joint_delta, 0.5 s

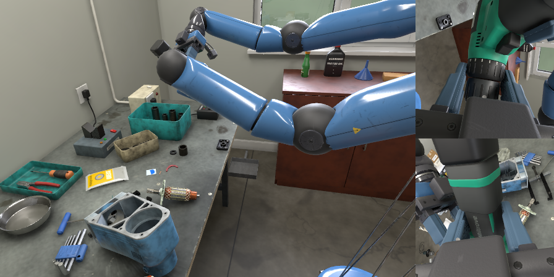R joints 9 69 37 62 -101 -51, 757 -131 1223, 8 87 -49, 86 -31 -41, 46. L joints -12 54 60 59 -96 8, 674 -104 1175, -7 -85 -52, -31 -47 82, 49. Torso joints 720. Camera 461 637 1456, 24 -83 -51, -97 -25 -5

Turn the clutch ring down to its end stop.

R501495513506498513490 L457499596320451439493
